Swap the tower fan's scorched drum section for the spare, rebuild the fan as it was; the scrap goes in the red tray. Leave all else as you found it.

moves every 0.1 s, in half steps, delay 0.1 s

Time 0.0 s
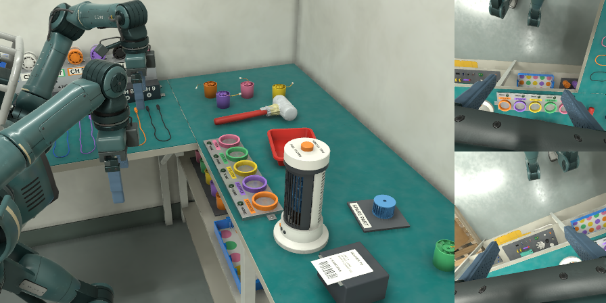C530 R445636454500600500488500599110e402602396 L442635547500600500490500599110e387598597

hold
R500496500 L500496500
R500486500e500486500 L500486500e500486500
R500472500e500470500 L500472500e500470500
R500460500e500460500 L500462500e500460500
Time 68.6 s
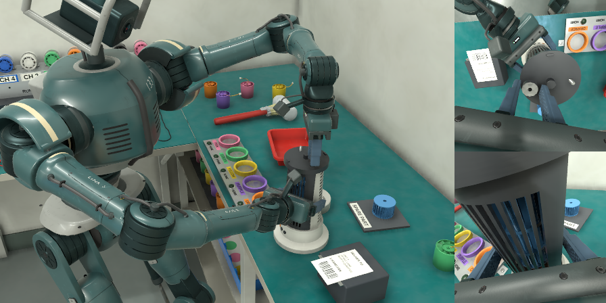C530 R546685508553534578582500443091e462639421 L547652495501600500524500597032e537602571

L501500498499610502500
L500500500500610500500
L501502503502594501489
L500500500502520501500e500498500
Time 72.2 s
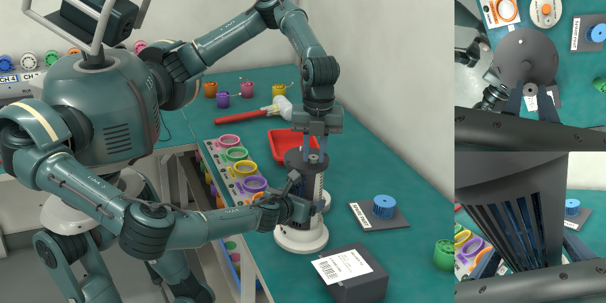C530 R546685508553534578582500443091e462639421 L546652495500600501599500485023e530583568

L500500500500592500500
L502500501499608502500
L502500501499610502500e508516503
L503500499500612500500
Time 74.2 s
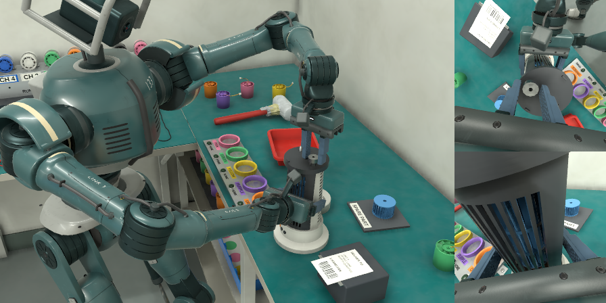C530 R546685508553534577582500443091e462639421 L547652496501600500444500583032e536600571

L501500498499610502500
L502500501501612503500e502508501
L500500500502612501500
L498500499500612500500
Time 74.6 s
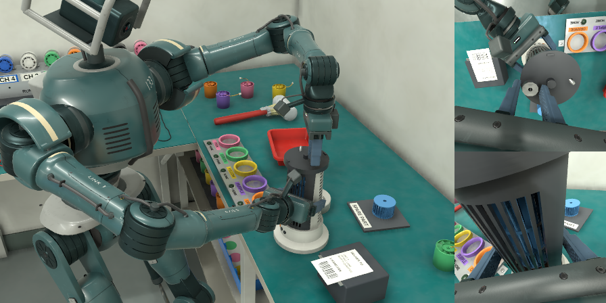C530 R546685508553534577582500443091e462639421 L547652495500600500523500597032e537602570

L500502500500610500500
L502502501502610501500e502506501
L500500500502596501489
L500500500500518500500
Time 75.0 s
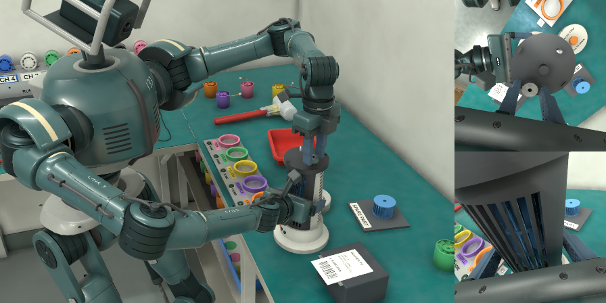C530 R546685508553534577582500443091e462639421 L547652495500600500587500549032e537603570

L500500500500436500500
L502500501500396500500e497488501
L503500499498390499500
L503500499499388497500
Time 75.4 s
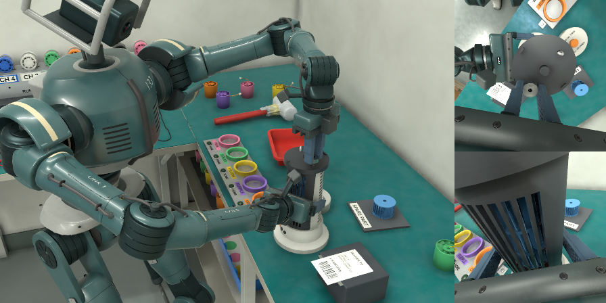C530 R546685508553534577582500443091e462639421 L546652495500600500557500582023e537602571

L503500499501390498500
L503500499501388498500e496486499
L503500499499388497500
L503500499499388497500
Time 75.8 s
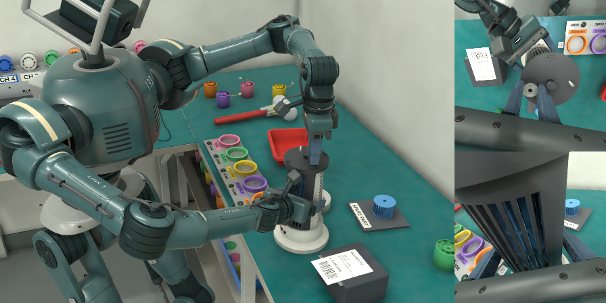C530 R546685508553534577582500443091e462639421 L546652495500600500478500597023e536600570

L503500499498390499500e496486502
L502500501498390499500
L502500501499388497500
L502500501501390498500
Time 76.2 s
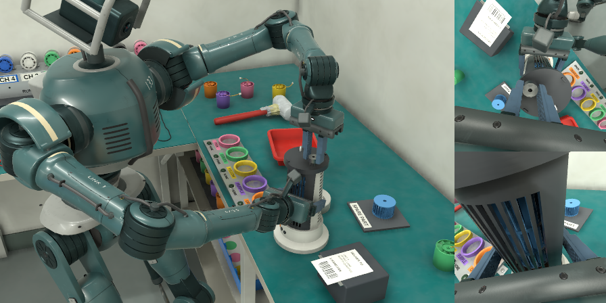C530 R546685508553534577582500443091e462639421 L546652495500600500413500549023e536598570

L502500501501390498500e494484498
L502500501499388497500
L502500501498388499500
L502500501500390500500e496486499
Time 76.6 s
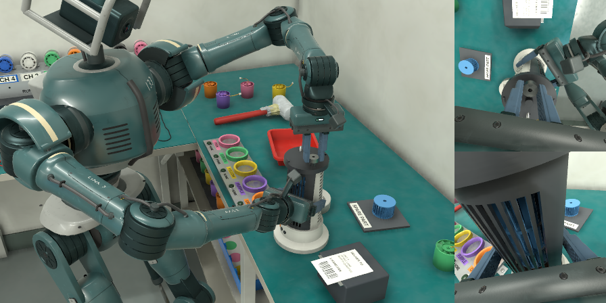C530 R546685508553534578582500443091e462639421 L546652495501600500405501469023e535595570

L502500501501390498500
L502500501501390498500
L502500501501388498500e493482495
L502500501501390498500
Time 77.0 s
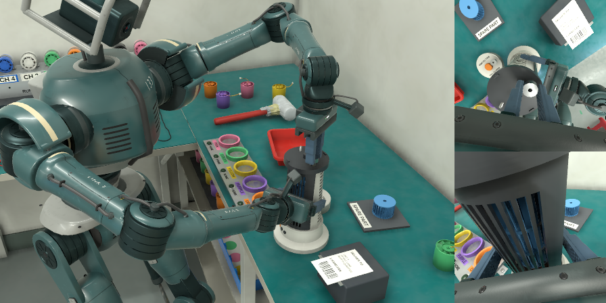C530 R546685508553534578582500443091e462639421 L547652495500600501459501409023e534592570

L500500500499390497500
L500500500498390499500e492480497
L500500500500390500500
L500500500500388500500
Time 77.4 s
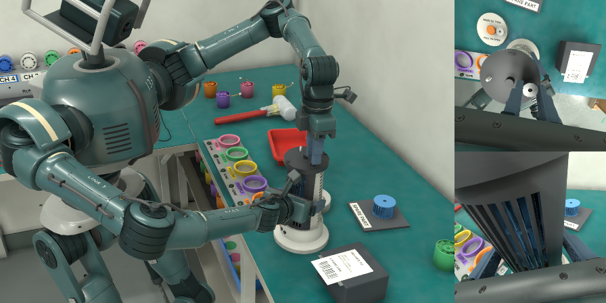C530 R546685508553534578582500443091e462639421 L547652495500600500540500408023e532588569

L500500500500390500500
L500500500500390500500e488478492
L501500498501398498500
L501500498501434498500
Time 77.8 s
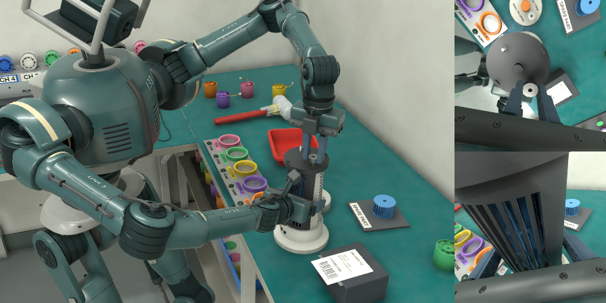C530 R546685508553534578582500443091e462639421 L547652496500600500594500466023e530584568

L501500498500476500500
hold
hold
L501500498500544500509
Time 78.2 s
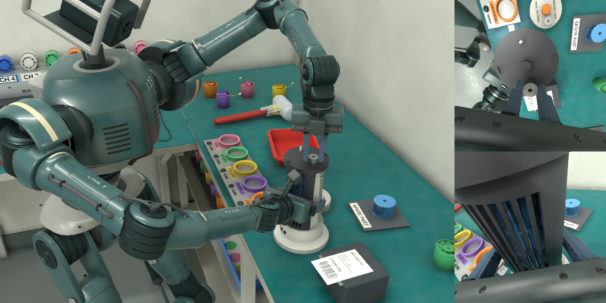C530 R546685508553534577582500443091e462639421 L547652496500600501599500485023e530583568

L501500498500590500500
L502500501499606502500
L501500503501606503500
L500500500500606500500e506514502
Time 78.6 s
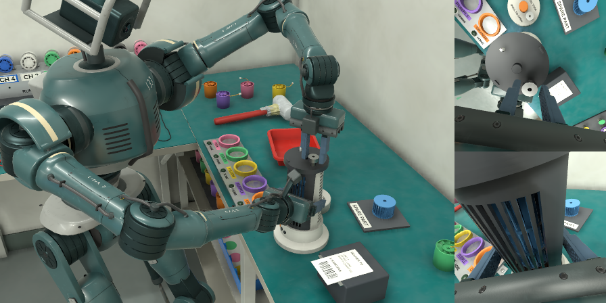C530 R546685508553534577582500443091e462639421 L547651495500600500572500431032e532588569

L500502500500608500500
L500502500500606500500
L500500500502606501500
L500500500502606501500e506512502
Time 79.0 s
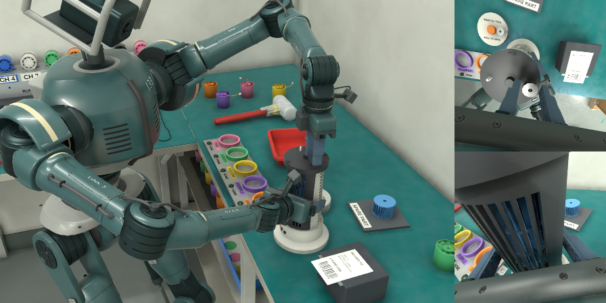C530 R546685508553534577582500443091e462639421 L547652495500600501500501400032e533591569

L502500501500606500500
L500500500499608502500
L501502498501606503500
L501502498500606500500e503508499
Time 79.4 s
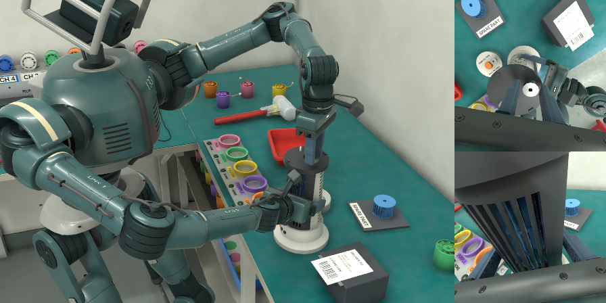C530 R546685508553534577582500443091e462639421 L547651495501600501428501430032e535594570

L500500500500606500500
L502498501500608500500
L502500501502606501500
L500502500502604501500
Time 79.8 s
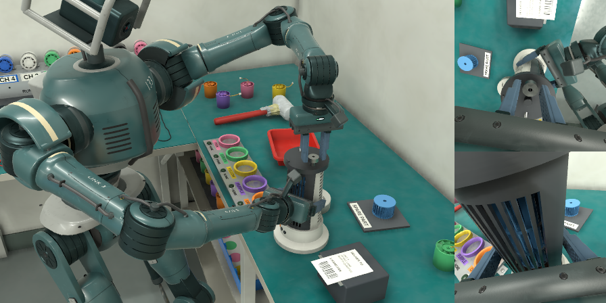C530 R546685508553534577582500443091e462639421 L547651495501600500400501503032e535597570

L501502498499606502500e502508501
L500502500501608503500
L500498500502606501500
L500500500500606500500
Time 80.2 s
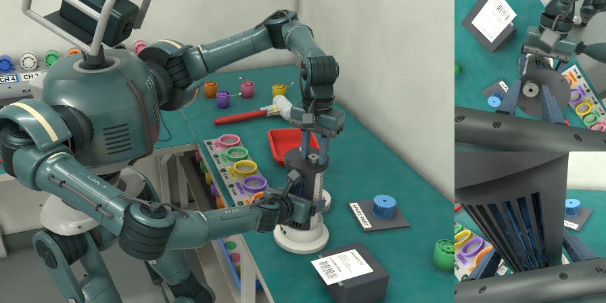C530 R546685508553534577582500443091e462639421 L547652495501600500432500574032e536599570

L500502500499608502500e502508504
L500500500502606501500
L500500500502590501489
L500500500500518500500
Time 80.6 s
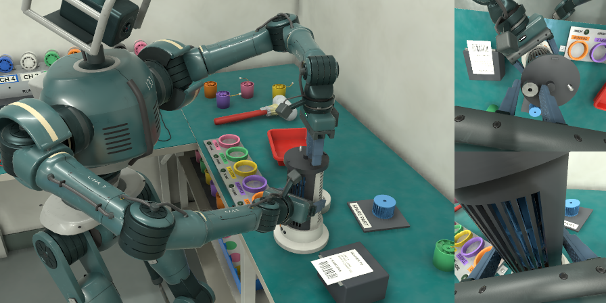C530 R546685508553534577582500443091e462639421 L546651495501600500504500600032e537601570

L503500499498438499500
L502500501500400500500e496484499
L502500501500394500500
L502498501501394498500
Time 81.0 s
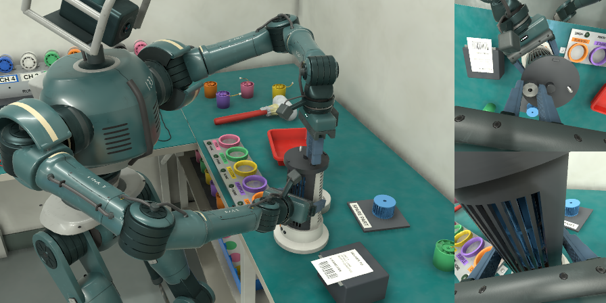C530 R546685508553534577582500443091e462639421 L546652495500600500462500592024e536599571

L502498501499394497500
L503498499499394497500
L503498499498392499500e496484499
L503498499498394499500
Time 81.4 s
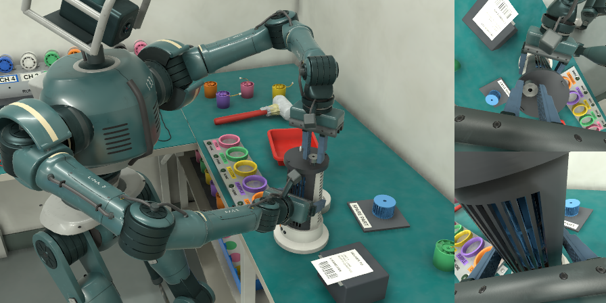C530 R546685508553534578583500443091e462639421 L546652495501600500407500538024e535597570

L502498501499394497500
L502498501501392498500
L502498501500392500500e493482495
L503498499499394497500
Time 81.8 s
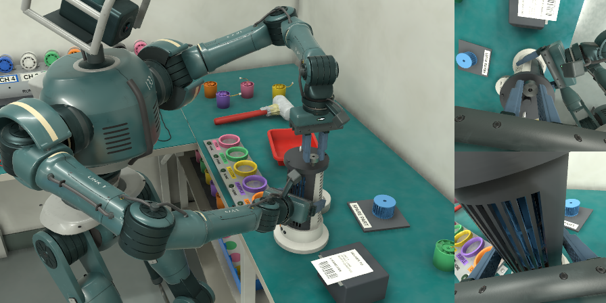C530 R546685508553534578583500444091e462639421 L546651495500600501409501460024e535594570

L503498499499394497500
L502496501500394500500
L502496501500392500500
L500496500501394498500e492478497
